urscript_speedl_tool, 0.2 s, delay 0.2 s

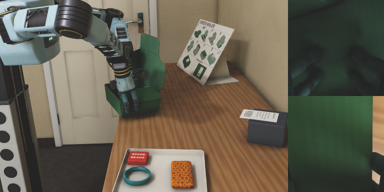R -77 484 1217, 13 98 12, 28 8 -96, 27, tips 19 -16 124, 19 28 130, -19 27 130, -19 -11 126. L -94 514 1373, 1 100 -2, 5 -2 -100, 40, tips 19 28 131, 19 -29 131, -19 -29 131, -19 28 131. Base. Camera 534, -2 34 94, 100 5 0

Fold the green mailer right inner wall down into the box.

speedl(in_tool([-0.006, 0.005, 0.044, 0.00, 0.00, 0.00]), a=5) # right
rq_move(227) # right
set_thumb([0.000, 0.000, 0.000]) # right
set_index([0.000, 0.000, 0.000]) # right
set_middle([0.000, 0.000, 0.000]) # right
set_ring([0.000, 0.000, 0.000]) # right
speedl(in_tool([0.000, 0.000, 0.000, 0.00, 0.00, 0.00]), a=5) # left
rq_move(147) # left
set_thumb([0.000, 0.000, 0.000]) # left
set_index([0.000, 0.000, 0.000]) # left
set_middle([0.000, 0.000, 0.000]) # left
set_ring([0.000, 0.000, 0.000]) # left
set_base([0.000, 0.000, 0.00])
